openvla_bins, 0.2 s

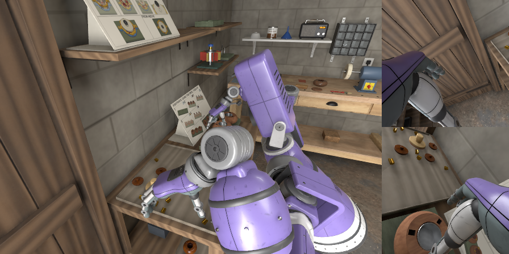R 150 -7 1234, 2 87 50, -95 16 -25, 68, tips 15 -11 123, 15 101 125, 6 44 75, -10 41 66. L -34 185 470, 2 87 49, 98 9 -20, 96, tips 15 12 123, 21 -106 124, 4 -106 125, -13 -107 122. Base. Camera 1592, -2 -87 -49

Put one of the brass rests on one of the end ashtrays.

118 142 109 128 108 117 137 128 134 128 128 122 128 128 128 128 128 128 128 128 128 128 128 128 128 255 128 128 128 128 128 128 128 128 128 128 128 128 128 128 128
